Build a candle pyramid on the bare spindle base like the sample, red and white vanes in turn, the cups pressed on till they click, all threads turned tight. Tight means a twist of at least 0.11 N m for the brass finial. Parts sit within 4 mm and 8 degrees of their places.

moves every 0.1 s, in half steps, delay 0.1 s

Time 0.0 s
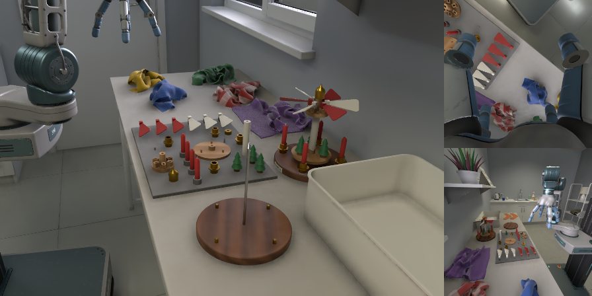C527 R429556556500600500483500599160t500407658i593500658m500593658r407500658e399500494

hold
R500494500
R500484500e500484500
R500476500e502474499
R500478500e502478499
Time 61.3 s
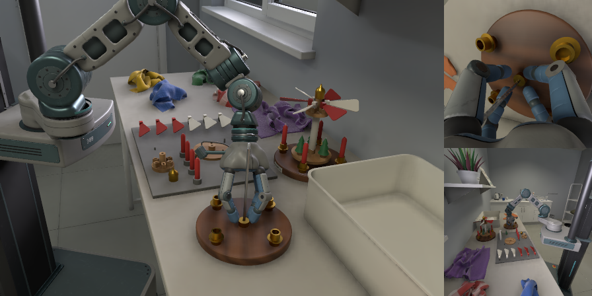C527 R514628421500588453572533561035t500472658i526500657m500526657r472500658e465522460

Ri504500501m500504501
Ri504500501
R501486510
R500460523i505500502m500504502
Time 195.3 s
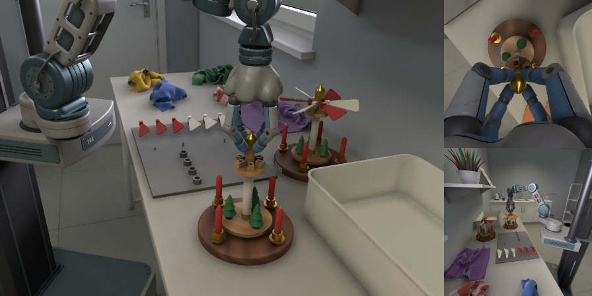C527 R515583420501600500550499413020t500480656i520500657m500519657r481500657e447508443

R498500501500604500500e502498506
R498498501500606500500
R498498501500606500500
R500500500500606500500
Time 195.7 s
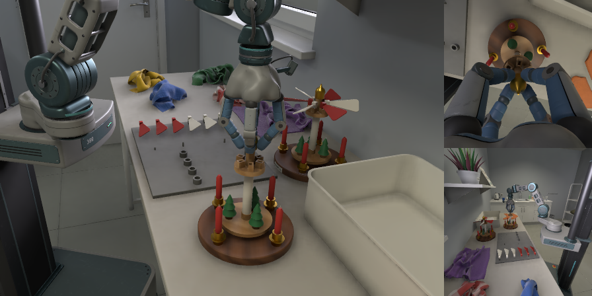C527 R515583420501600499464499407020t500480656i520500657m500519657r481500657e448507445

R500500500500606500500
R500498500500606500500
R500498500500604500500e504498505
R500500500500604500500
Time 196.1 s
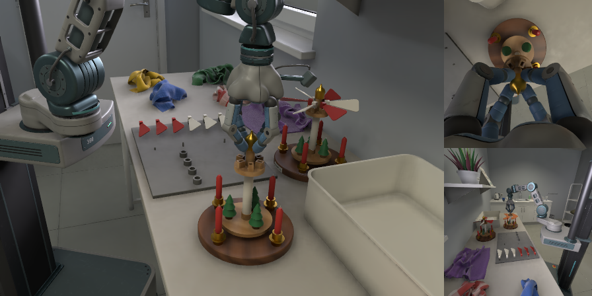C527 R515583420500600499413499451020t500480656i520500657m500519657r481500657e449506447

R500500500500598500500
R500498500500562500500
R500498500500522500500t500509496r518500490
hold
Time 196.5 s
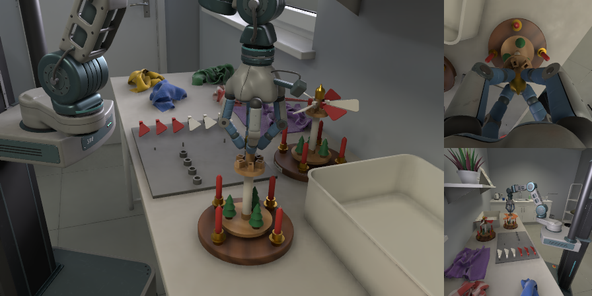C527 R515583420499600499400499506020t500480656i520500657m500519657r481500657e450506448

hold
R500500500498496501500t500507497i487500494m500488494r514500493
R500498500498490501500t500502499i496500498m500496498r505500498
R500498500500476500500t500499500i501500500m500501500r499500500
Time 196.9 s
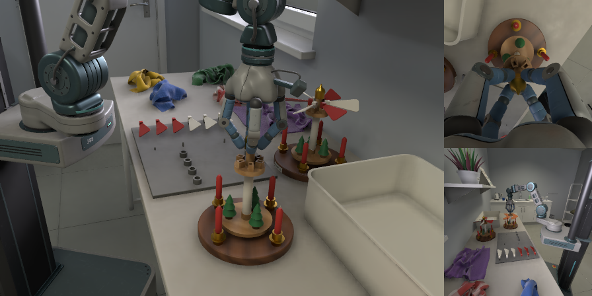C527 R515583420499600499400499502021t500480656i520500657m500520657r480500657e451506448

R500500500500458500500t500497500i503500500m500503500r497500500
R498500501500432500500
R498500501500410500500
R500500500500402500500i502500500m500501500r497500500e488504487
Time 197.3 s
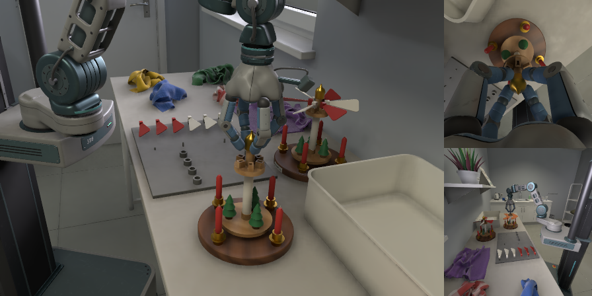C527 R515583420499600498410499456026t500477656i523500657m500522657r478500657e449506448

R500500500500400500500i501500500r498500500
R499500498502400499500i501500500m500501500r498500500
R500500500502400499500t500499501i501500500
R500500500500400500500m500501501
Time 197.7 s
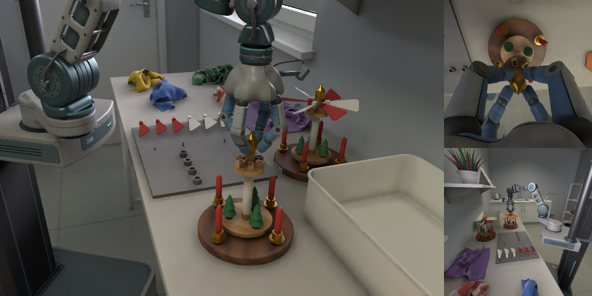C527 R515583420501600499456499410027t500477656i524500657m500523657r476500657e448506445

R498498501500400500500t500499501m500501501
R500500500500400500500t500499500
R499500498500400500500m500501500
R500500500500400500500
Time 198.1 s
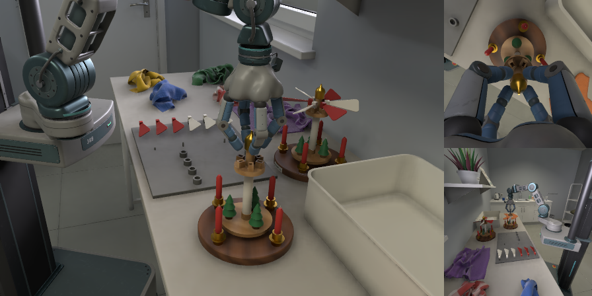C527 R515583420502600499538499408030t500475657i525500657m500524658r475500657e447507444

R500500500500400500500
R500500500500400500500e498512486
R500500500500400500500
R499500498500400500500
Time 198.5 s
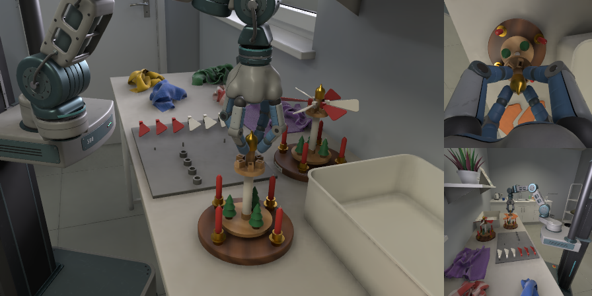C527 R515583420502600501591499458031t500475657i525500657m500525657r475500657e446509441

R500500500500400500500
R500500500500400500500
R500500500500400500500
R501500502500400500500
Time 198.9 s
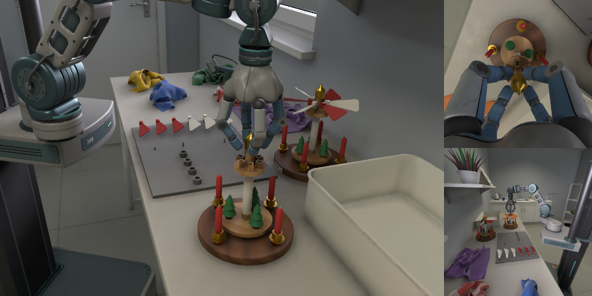C527 R515583420501600502597499523031t500475657i525500657m500525657r475500657e446510440

R502500499500408500500
R500500500500442500500
R500500500
R500500500498498501500
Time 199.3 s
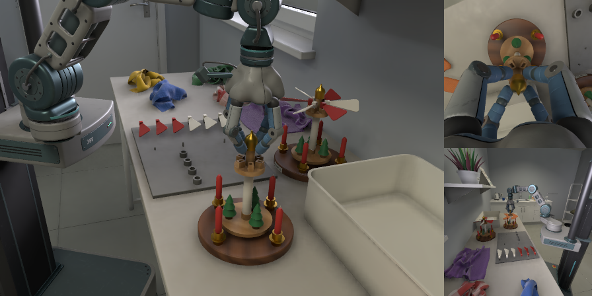C527 R515583420500600502571499570031t500475657i525500657m500525657r475500657e446511439

hold
hold
R500500500500504500500t500504500i496500500m500495500r505500500
R500498500500506500500
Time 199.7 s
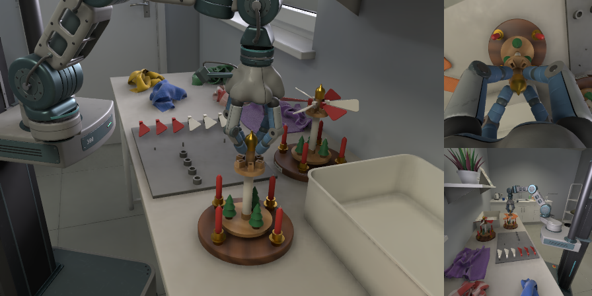C527 R515583420500600501572499570031t500475657i524500657m500525657r475500657e447511440

R500498500500508500500t500504500i496500500m500495500r505500500
R500500500500510500500t500505500i495500500m500499500r505500500
R500500500500522500500i495500500r500500499
R500500500500540500500t500503499i495500498m500492497r507500497
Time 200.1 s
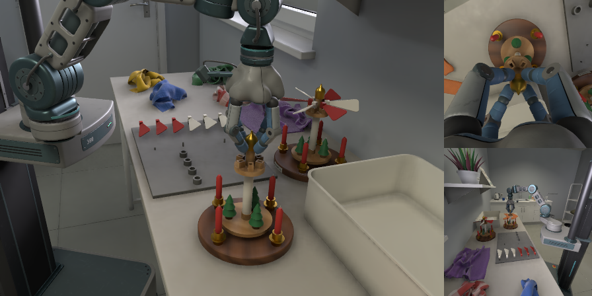C527 R515583420500600501579499561023t500481658i520500658m500522658r479500658e447511440

R500502500500570500500t500509494i484500491m500480490r518500490e498500499
R500502500500596500500t500515491i475500485m500472484r527500485
R500500500500608500500t500518489i471500482m500470481r529500482
R500500500500612500500m500470482
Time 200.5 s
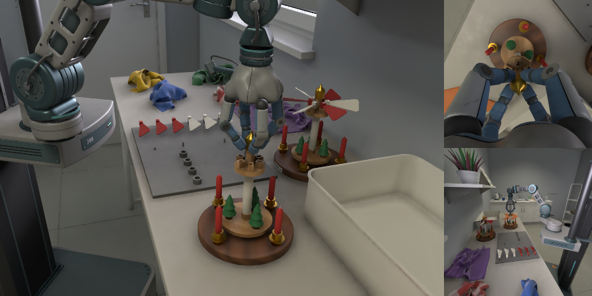C527 R515583420500600501600500501019t500482656i519500657m500520657r481500657e446510441

R500500500500612500500t500517491
R500500500500612500500r528500483
R500500500500612500500m500471482
R500500500500610500500
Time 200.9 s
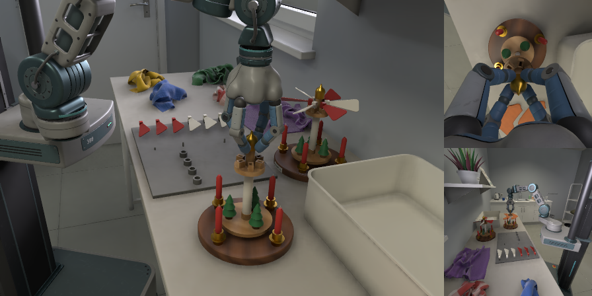C527 R515583420501600500575499434019t500482656i519500657m500520657r481500657e447508442

R500500500500610500500e499496504
R500500500500612500500
R500500500500612500500
R500500500500612500500
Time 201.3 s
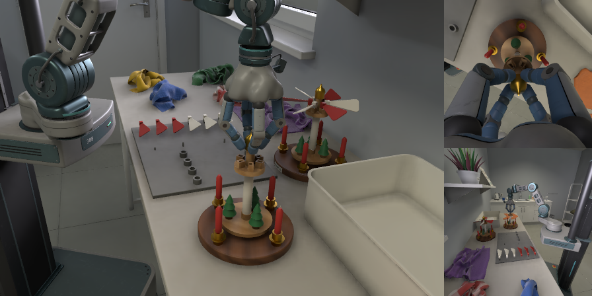C527 R515583420501600499502499400019t500482656i519500657m500520657r481500657e447507444

R500500500500610500500
R498500501500612500500t500515492i475501484m500473484r525501485
R498500501500612500500t500517491i472501482m500471483r528501483e504500505
R498500499500614500500t500516491m500470481
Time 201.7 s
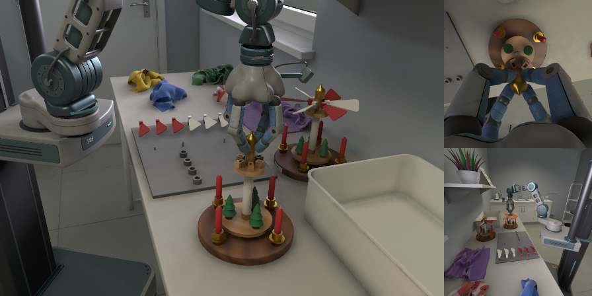C527 R515583420500600499421499439019t500482656i519500657m500520657r481500657e449506446

R499500498500614500500i471501482m500470482r527501484
R499500498500608500500i471501482m500471482r527501484
R499500498500566500500t500515492i474501484m500475485r523501486
R499500498500526500500t500516492i472501483m500473484r526501485
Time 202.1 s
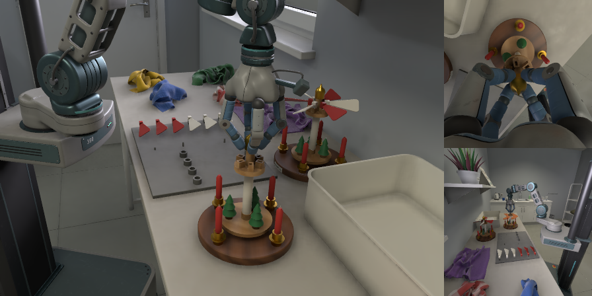C527 R515583420499600499400499500019t500481656i520500657m500519657r482500657e450506448

Rt500517491i471501482m500471483r527501484
Ri470501482r527501484
Rt500515492i475501486m500476486r521501489
Rt500505498i490501496m500484492r507501497
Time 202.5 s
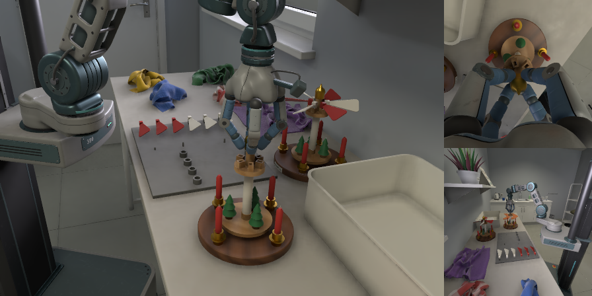C527 R516583420499600499400499505019t500481656i520500657m500520657r482500657e450506448

Rt500476507i532500508m500515505r466500508
Rt500449507i580500497m500551506r418500497
R501502502t500439502i589500488m500563503r411500488
Rt500457497i575500474m500556496r426500474
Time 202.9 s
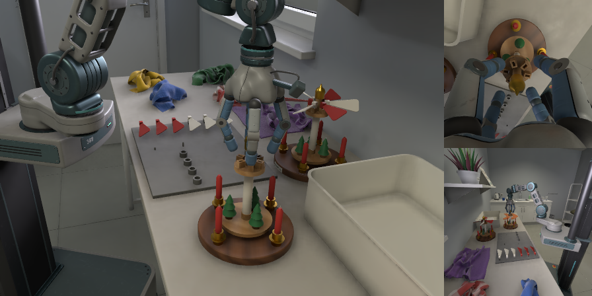C527 R515584420499600499400499506105t500435664i583500661m500559665r416500661e450506448

Rt500474494m500535493
Rt500486496i517500488
Ri507500494r493500494
R500496500t500503499m500496499
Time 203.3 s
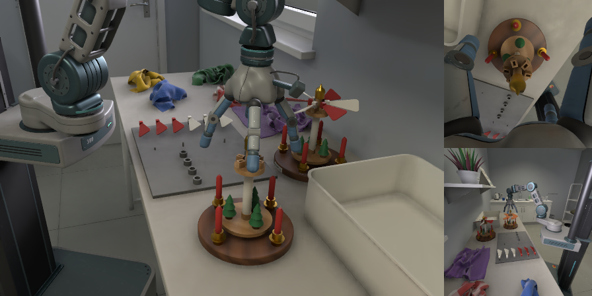C527 R515584420499600499400499506160t500408658i622500640m500593658r377500639e450506448

R500484500t500511499m500489499
R501474502500498500500t500511499m500489499
R501472510500492500500t500511499m500489499
R500478521500484500500t500512500m500488500
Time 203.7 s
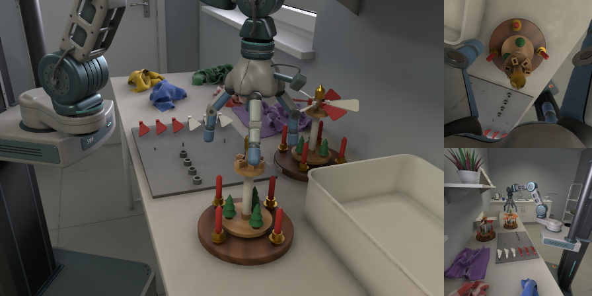C527 R515579421499600499400500503141t500421657i624500638m500581657r376500638e449505449

R492486539500470500500t500513500m500488500
R485496558500456500500t500513500m500488500
R481504574500444500500t500512500m500488500e467484522
R475512584500434500500t500512500m500488500
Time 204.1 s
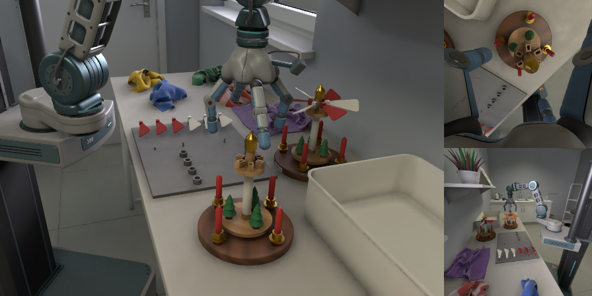C527 R513578431500600499402500478114t500435657i624500638m500568657r376500638e446503452

R470518587500430500500t500512500m500488500
R469520592501430502500t500512500m500488500
R467524596501432502500t500512500m500488500
R463528598502432501500t500512500m500488500
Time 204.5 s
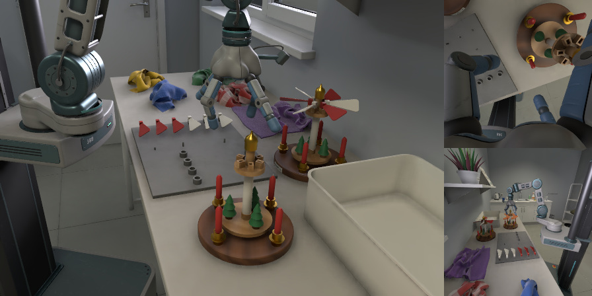C527 R507582450500600498426499432085t500450657i624500638m500554657r376500638e438499458

R461528598502430501500t500512500m500488500
R461528598502430499500t500512500m500488500
R459530600500432500500t500512500m500488500
R459530600501432502500t500512500m500488500
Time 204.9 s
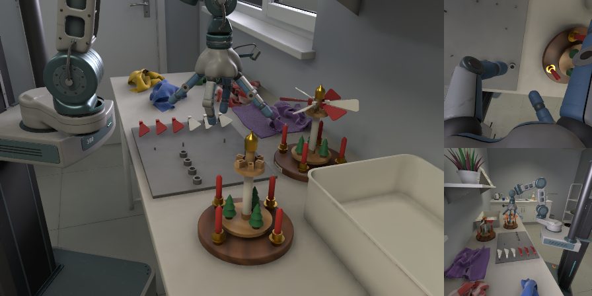C527 R497589474501600499477499403051t500467657i624500638m500538658r376500638e430497464

R459530599501432502500t500512500m500488500
R461530598502432501500t500505500m500488500
R459530599502432501500t500502500m500492500
R461530600502430501500t500510496i499500501m500486494r501500501
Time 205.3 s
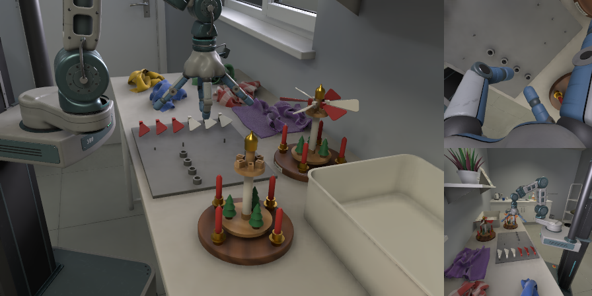C527 R490595493501600499522499403029t500477658i624500638m500526658r376500638e430497468

R461528600500430500500t500502500i500500499m500496500r500500499
R461528598500432500500t500509496i499500501m500486493r501500501
R459530599501432502500t500497502i501500499m500502503r499500499
R461530598502432501500m500504502
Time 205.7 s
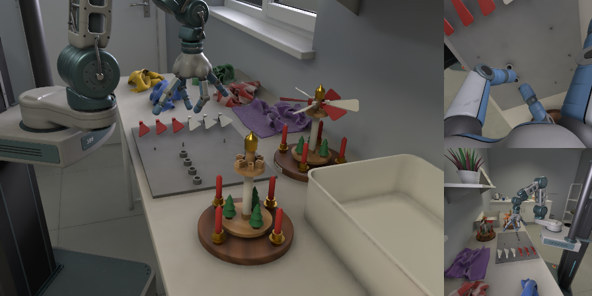C527 R481601515501600499569499427011t500484655i624500638m500514654r377500639e433497475

R461530598502430501500
R461530598500430500500
R461530598500432500500
R461532598500432500500e517522568
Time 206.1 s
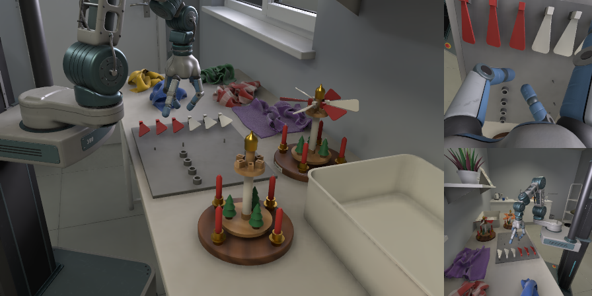C527 R471609539500600499598500478021t500480658i625500638m500520657r376500638e439499493

R462536596502432499500e514524573
R462540589502436501500
R472546572502450501500
R483546544502468499500
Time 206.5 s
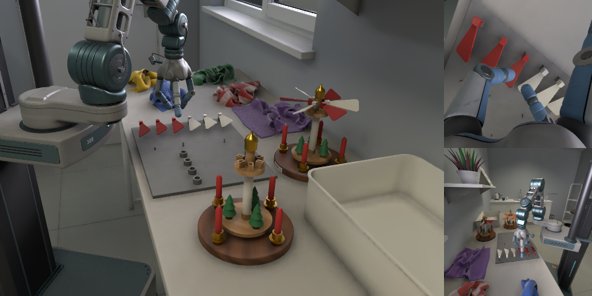C527 R463618558500600499597501525022t500480658i625500638m500521657r376500638e442504509

R493528519502486499500
R497510505
hold
hold
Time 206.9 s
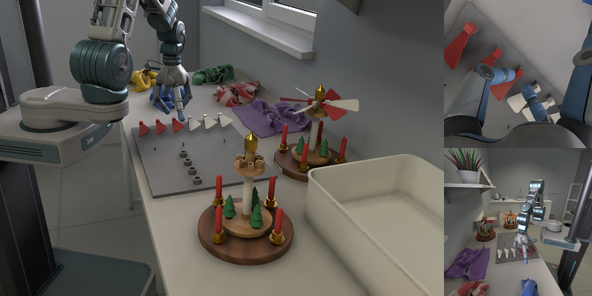C527 R462622561500600500595500531022t500480658i625500638m500521657r376500638e442506513

hold
hold
R502516499
R502534499
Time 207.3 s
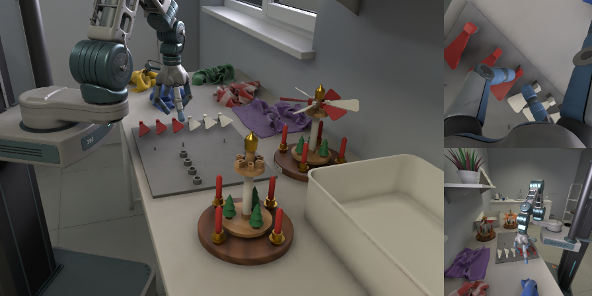C527 R462622561500600500595500531022t500480658i625500638m500521657r376500638e442506513

R500536500
R500526500
R499514498
hold
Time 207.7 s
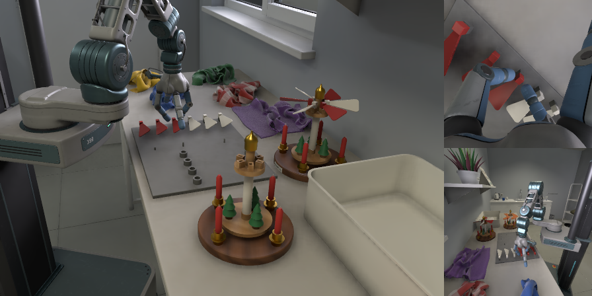C527 R463629561500600500595500531022t500480658i625500638m500521657r376500638e444509517

hold
R500498500
Rt500505500m500496500
R500500500
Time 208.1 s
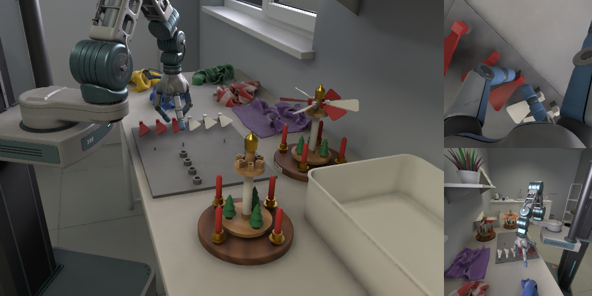C527 R463629560500600500595500531021t500480658i625500638m500521657r376500638e444509517

R500502500t500505500m500496500
Rt500505500m500496500
Rt500505500m500496500
Rt500506500m500496501
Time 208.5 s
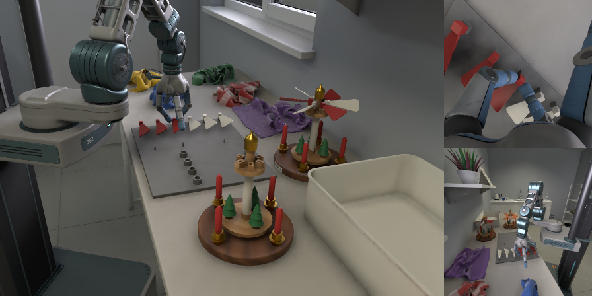C527 R463629560500600500595500531010t500487658i625500638m500516657r376500638e444509517

Rt500502499i499500501m500498499
Rt500505497i498500502m500493496r502500502
Rt500508495i494500505m500488493r506500506
Rt500508495i493500506m500488493
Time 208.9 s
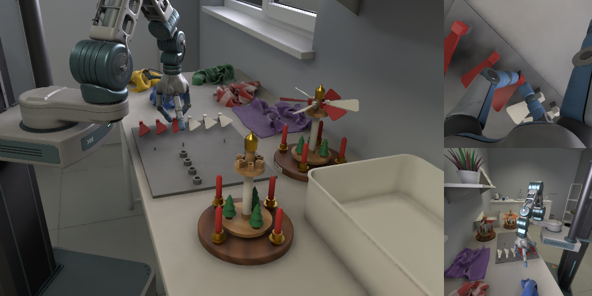C527 R463629560500600500595500531008t500488658i623500639m500515657r377500639e444509517

Ri493500506r507500506
Ri493500505r508500506e498504494
Ri493500505r508500506e498518484
Ri493500505r506500505e494522477
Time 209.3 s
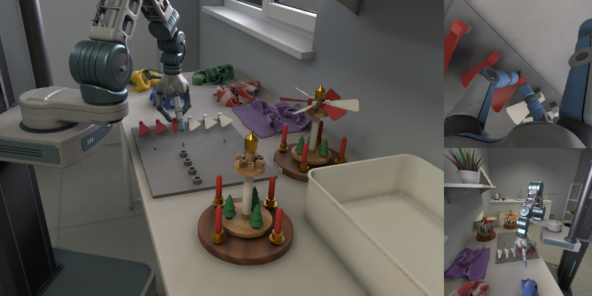C527 R463629561500600500595500531007t500488657i615500646m500514657r386500646e444510517

Ri493500505r507500504e490526480
Ri493500505r504500503e487528477
Re484532473
Rr504500502e486530479
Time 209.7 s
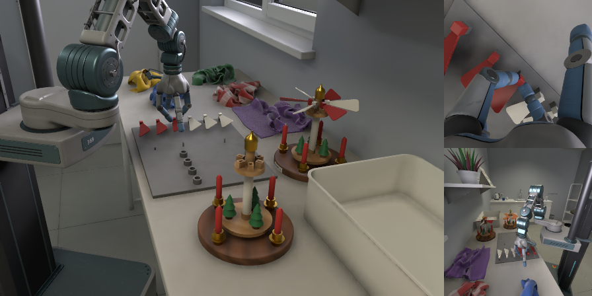C527 R463629560500600500595500530007t500488657i606500652m500514657r392500651e441516510

Ri501500499r501500500e484532481
Re482532480
R499488498r503500501e485520483
R499470498i498500501r505500503e489498484
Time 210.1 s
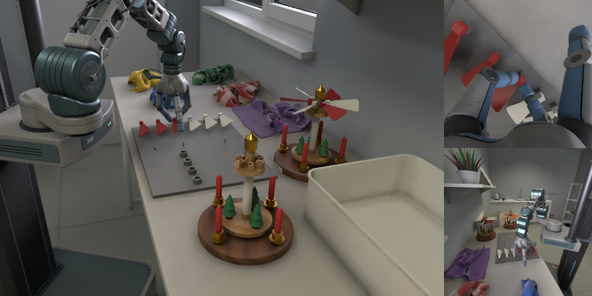C527 R463628560500600500595500531007t500488657i606500652m500514657r395500652e438522506

R505452480i496500502r506500503
R508442448500502500500i496500502r505500503
R513440413500506500500i496500502
R516444392500508500500i496500502r503500501
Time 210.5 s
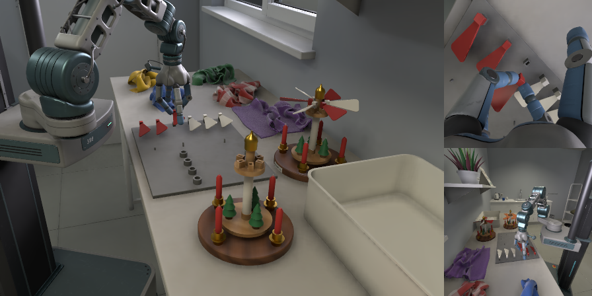C527 R464618553500600500596500529007t500488657i603500653m500514657r400500655e436517500

R519452381498508501500
R520456376498508501500
R521456374498508501500i497500501
R523456373498508501500
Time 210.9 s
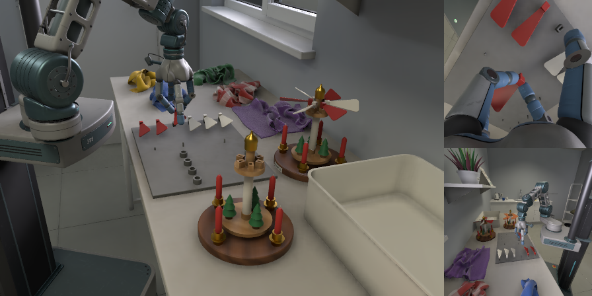C527 R469606524501600501597499523007t500488657i599500655m500514657r403500656e427505476

R525458375498508501500e460482430
R528458376498508501500
R528456376498508501500
R532458377498508501500
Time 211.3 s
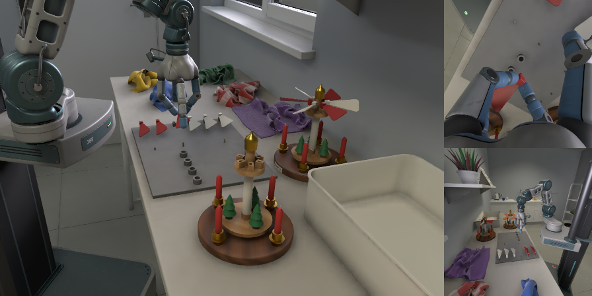C527 R474597497501600501598499517007t500488657i597500656m500514657r403500656e418501462

R534460376498508501500
R535458378498508501500
R539456379498508501500
R542458381498510501500
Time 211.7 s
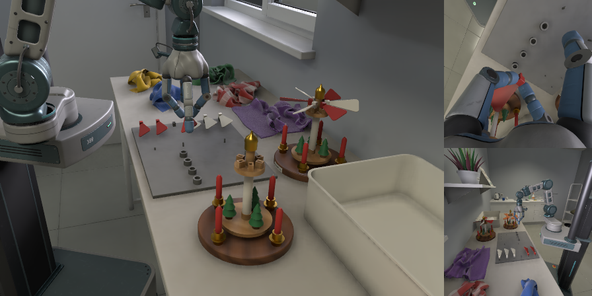C527 R482588470500600500599500512007t500488657i597500656m500514657r403500656e415500453

R544458382498510501500
R544458382498508501500
R547458383500508500500
R549458385499508498500
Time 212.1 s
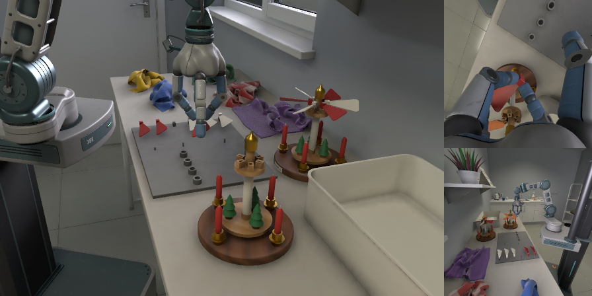C527 R490579447500600501600500506007t500488657i597500656m500514657r403500656e418501449

R551460384498508499500e551526465
R553462384498508501500
R554472394498508501500
R558488411498506499500e569544464
